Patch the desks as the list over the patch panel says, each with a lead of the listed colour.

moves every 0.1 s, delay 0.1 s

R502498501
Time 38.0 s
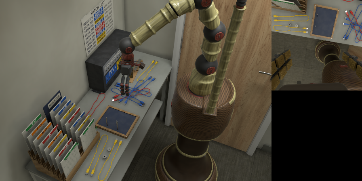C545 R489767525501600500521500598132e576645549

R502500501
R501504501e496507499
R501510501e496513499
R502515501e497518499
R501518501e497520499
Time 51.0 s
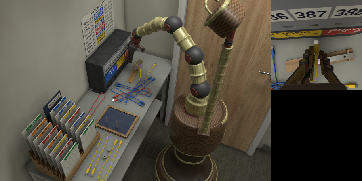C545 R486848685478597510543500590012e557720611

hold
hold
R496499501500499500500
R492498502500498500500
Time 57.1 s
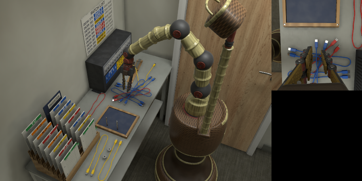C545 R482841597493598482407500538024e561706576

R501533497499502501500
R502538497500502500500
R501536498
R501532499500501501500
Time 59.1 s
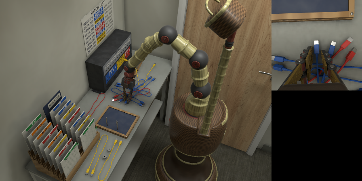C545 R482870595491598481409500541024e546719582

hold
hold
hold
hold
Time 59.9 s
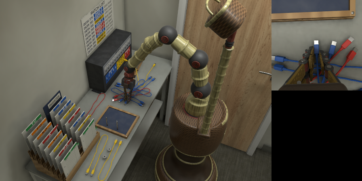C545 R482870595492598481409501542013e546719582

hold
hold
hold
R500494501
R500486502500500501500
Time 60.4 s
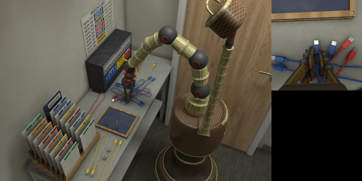C545 R482870596492598482409501542012e546719582

R502474507500503501500
R504466514499508500500
R507465526498513500500
R507468538498518501500
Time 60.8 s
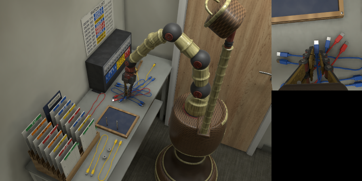C545 R483859600489598482413500549012e552714581

R507472545498522501500
R508473548499524501500
R509474548499525501500
R508474548499525501500
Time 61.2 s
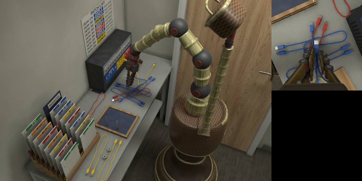C545 R486847620481597483434500575012e561709585

R508474547499525501500
R508474547500525502500
R508474547500525502500
R508474546500525502500
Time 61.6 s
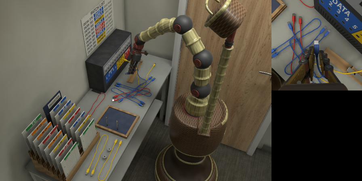C545 R489836641474596490467501594012e567707589

R507473547500524502500
R508474546500524502500
R508474546501525502500
R507475545501525502500
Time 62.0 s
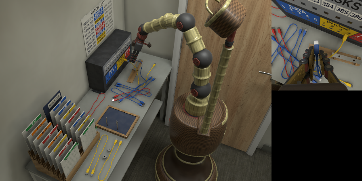C545 R492825663469595500504502600012e571705593

R502480542501522502500
R497490537501518502500
R489503529502513502500
R484512521501507501500
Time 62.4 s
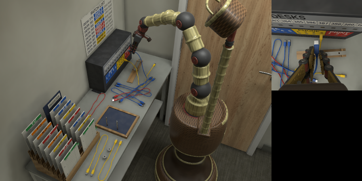C545 R491819681468594510534502594012e571706598

R484513512501503500500
R489510505
R495504500
hold
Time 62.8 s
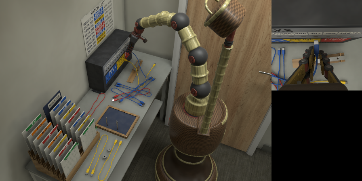C545 R485825686469594512539501592012e566711604

hold
hold
R498499500500501501500
R495498501
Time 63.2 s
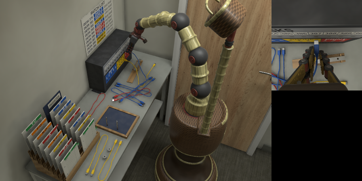C545 R485825686468594512539501592012e565711604

R495498500501501501500
R496498500
R497498500
R496497501
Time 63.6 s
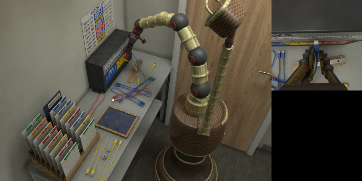C545 R483825687467594514540501592012e564712604

R495498502
R493498503500500500500
R492498503
R492497503
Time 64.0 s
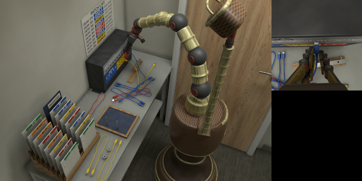C545 R481825688468594513540501592012e563713605

R490497504
R489497505
R490497505
R493497503
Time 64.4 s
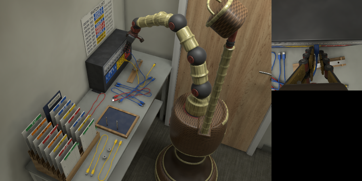C545 R480825688469594512540501592012e561714607

R495498502
R497498501
R499499500
hold
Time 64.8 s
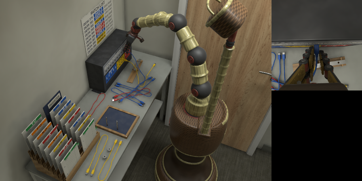C545 R480825688469594513540501592012e561714607

hold
R499498500
R499498500500500501511
hold
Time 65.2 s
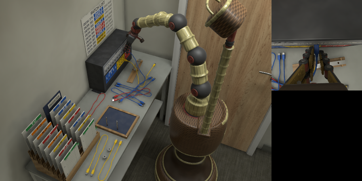C545 R480825688468594513540501592012e562714606

Re498497502
R499499500501500501500
hold
hold
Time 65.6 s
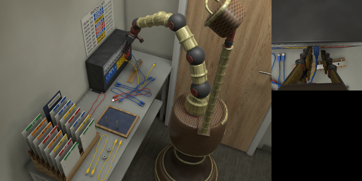C545 R479826689468594513540501592024e561713606

R503493497
R505489497
R509482495500501500500
R516474491500504500500
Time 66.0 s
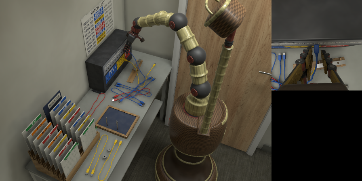C545 R480823688468594513540501592024e563712605

R524472485500511500500
R530476479499520499500
R533484475499529498500
R533492474498536498500
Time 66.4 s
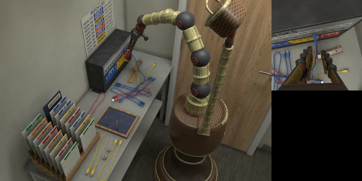C545 R491813681472594520560501580024e571704595

R532497473498539498500
R532499474498540498500
R533499474497541499500
R535499473497542499500
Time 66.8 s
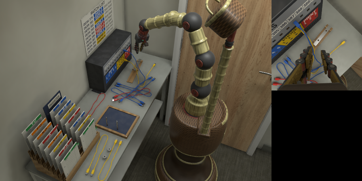C545 R506812670489595529594501534024e578699583

R535499473497543499500
R535499474497543500500
R534501475497542500500
R531505477497538500500
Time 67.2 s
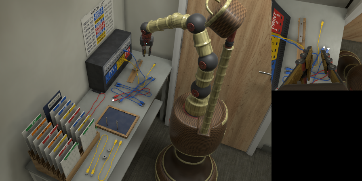C545 R521812659507596527596501471024e582697576

R526507481498531500500
R518507487498522500500
R511505492499513500500
R505502496
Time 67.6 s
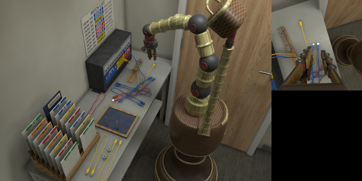C545 R530815652516597519576500435024e584696574

hold
hold
hold
R501505499
R501514499
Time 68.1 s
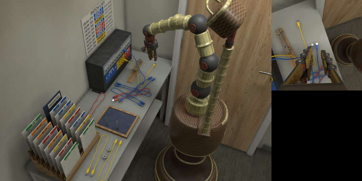C545 R531815652517597519575500433024e584696574

R500527498
R500537498
R500543498
R501545498500499500500
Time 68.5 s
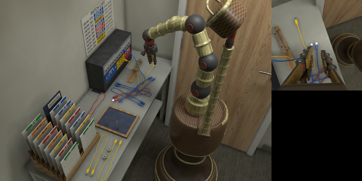C545 R531827651517597519575500433024e580699578

R501545497
R501544497500499501500
R501543497
R500542498
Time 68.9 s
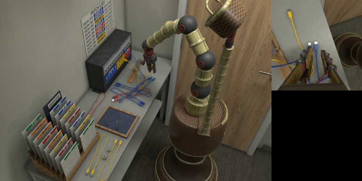C545 R531847651517597518575499434024e572705586

R500537498
R500531498
R501523499
R501517499
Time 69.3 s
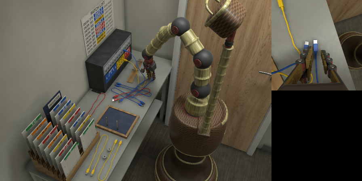C545 R530865651517597518575499434024e564713594

R501509499
R500504499500499500500
R501501499
hold
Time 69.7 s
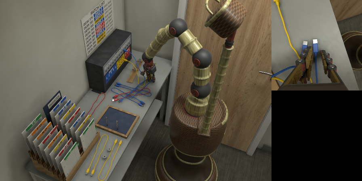C545 R530870651517597519576500435023e562716596

R501501498500500500500
hold
hold
R501498500
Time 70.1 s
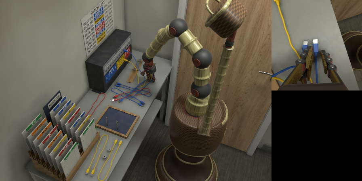C545 R530870651516597519576500435023e562716596

R501497501
R500498501
R501501500500501500500
R501501499
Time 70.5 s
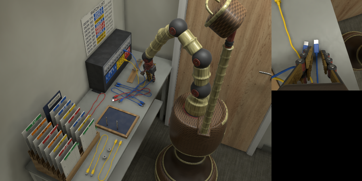C545 R530870651516597519576500435023e562716596

hold
hold
R501501499500500499477
hold
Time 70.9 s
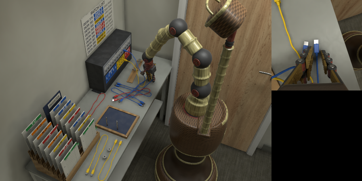C545 R530870651516597519575500434023e562716597

hold
R502501498
hold
hold
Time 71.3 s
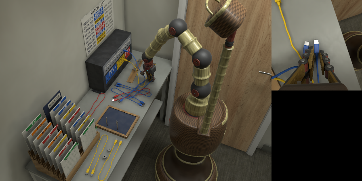C545 R530870652516597519575500434014e561716597

hold
hold
hold
hold
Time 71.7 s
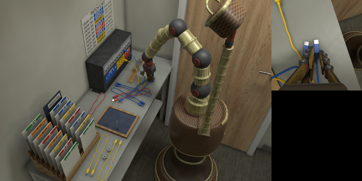C545 R530870651517597519575500434013e561716597

hold
hold
R502493498
R503484498
R501469499
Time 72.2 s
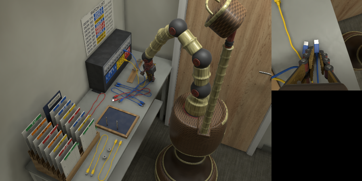C545 R530870651517597519575500434012e562716596

R501457499
R501447499
R501443499
R500442499
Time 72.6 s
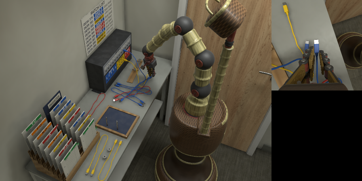C545 R531853651516597519575500434012e570707589

R501442499
R501442499
R499443499500498499500
R493450499500492499500
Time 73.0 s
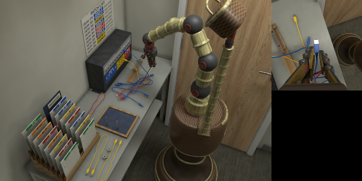C545 R530828651516597519575500434012e580699578

R485461499500484500500
R474476498500473500500
R466488497500464500500
R460496497500457500500
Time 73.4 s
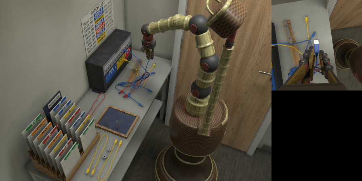C545 R524812651512597522589500455012e585696572

R457498497500454501500
R457500497500453501500
R458502498500454501500
R460509499500457501500
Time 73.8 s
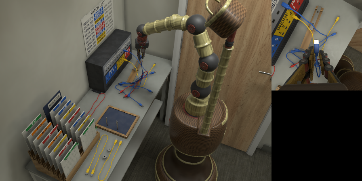C545 R507811650498597525599499512012e581697573

R464519499500461501500
R469532500500466501500
R473541500500471501500
R474545502500475501500
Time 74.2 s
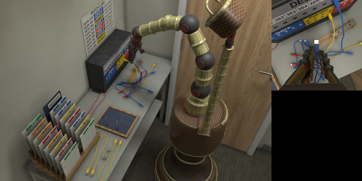C545 R489820649483597517570500572012e572700580

R474546503500480501500
R474542506500487501500
R476535508500492501500
R482524507
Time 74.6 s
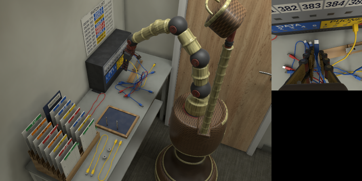C545 R477840651479597510545500589012e558710591

R489513505
R495504502
R499500500501500501500
hold
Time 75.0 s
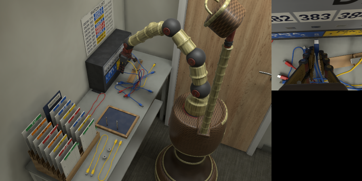C545 R471848653478597510542501591012e552715595

hold
hold
hold
R501498499
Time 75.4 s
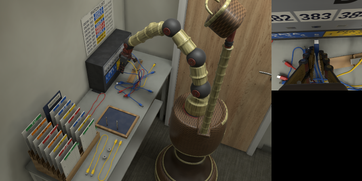C545 R470848653477597510542500591012e552715595

hold
hold
R499498501500499500500
R497499503500498499500
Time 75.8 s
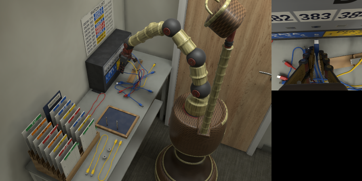C545 R471848653477597510542500591012e552715595

R496499503
R496499501
R496498501
R496498501
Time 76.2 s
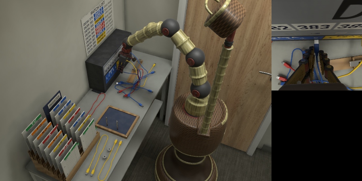C545 R469848655478597509540500592012e551716597

R496498501
R495498502
R493498503
R492497503500500501500
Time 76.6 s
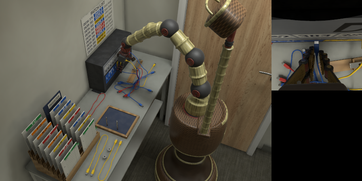C545 R467848656478597509540500592012e549718597

R491497503
R491497504
R493497503
hold
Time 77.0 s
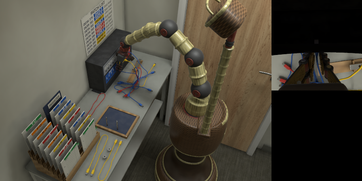C545 R465848656479598508540501592012e548719598

R496498502
R498498500
R499498500
R500498499
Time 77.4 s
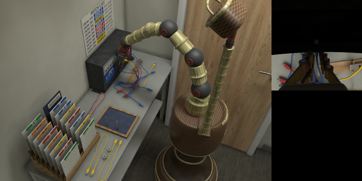C545 R466848656479597509540500592012e548719598

Re496498503
hold
hold
hold
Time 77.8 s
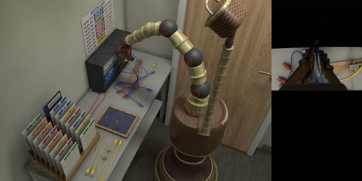C545 R466848656478597509540500592012e548718598

R500498499500500501511
hold
hold
hold
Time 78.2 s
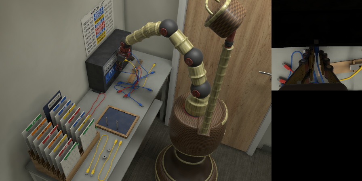C545 R466848656478597509540501592012e548718598

hold
hold
R501498499
hold
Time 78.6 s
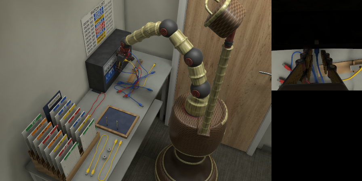C545 R465848656478597509540501592024e548718598

R502495498
R505489497
R509481492501497500500
R512474485501493500500
R510476478500488500500
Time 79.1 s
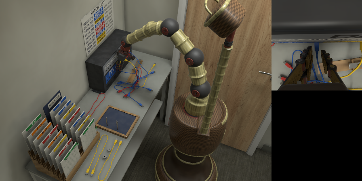C545 R467844655478597509538500592024e551715596

R506486473500482500500
R501498475500482500500
R498504483500486500500
R499505490500492500500
